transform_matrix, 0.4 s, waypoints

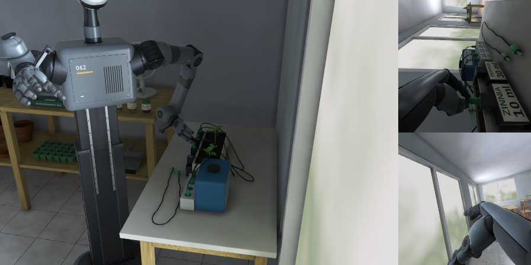R 504 -205 637, 72 50 -47, 69 -58 44, 96, tips 17 -13 122, 29 106 123, 6 107 125, -18 107 121. L -9 444 130, 46 67 -58, -89 35 -30, 0, tips 13 -41 123, 24 -54 126, 6 -45 64, -14 -42 57. Base. Camera 1576 -243 997, -82 37 -43, 41 91 1
right matrix: 0.052 0.690 0.722 0.504 0.643 -0.577 0.505 -0.205 0.764 0.438 -0.473 0.637; gripper: 0.096; thumb: 0.017 -0.013 0.122; index: 0.029 0.106 0.123; middle: 0.006 0.107 0.125; ring: -0.018 0.107 0.121
left matrix: -0.005 -0.889 0.458 -0.009 -0.652 0.350 0.672 0.444 -0.758 -0.295 -0.581 0.130; gripper: 0.000; thumb: 0.013 -0.041 0.123; index: 0.024 -0.054 0.126; middle: 0.006 -0.045 0.064; ring: -0.014 -0.042 0.057
base: 0.000 0.000 0.000

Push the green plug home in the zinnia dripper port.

right matrix: 0.052 0.690 0.722 0.504 0.642 -0.577 0.505 -0.207 0.765 0.437 -0.473 0.636
left matrix: -0.020 -0.894 0.447 -0.010 -0.672 0.343 0.656 0.442 -0.740 -0.287 -0.608 0.130; gripper: 0.017; thumb: 0.017 -0.022 0.123; index: 0.025 -0.070 0.124; middle: 0.006 -0.044 0.075; ring: -0.013 -0.041 0.067
